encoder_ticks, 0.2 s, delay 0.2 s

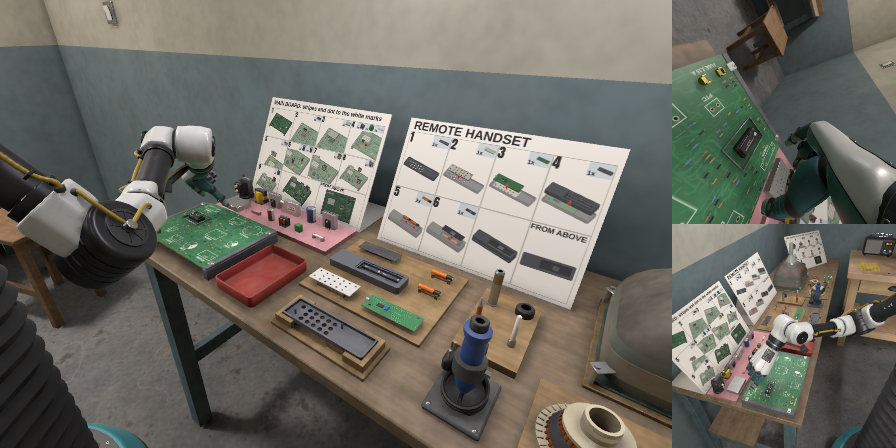R joints 5 37 108 47 -60 -53, 504 -370 76, 40 -29 -87, 60 80 1, 55, tips 15 0 124, 15 96 125, 6 44 74, -10 40 66, -21 39 59. Torso joints 299. Base. Camera -355 -707 465, 88 2 -48, 2 -100 0
2108,2473,3275,2579,1371,1444,55,15,0,124,15,96,125,6,44,74,-10,40,66,-21,39,59,299,0,0,2048

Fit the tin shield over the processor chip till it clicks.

2274,2397,3081,2573,1336,1315,54,15,0,124,15,94,125,6,44,74,-10,40,66,-21,39,59,299,0,0,2048
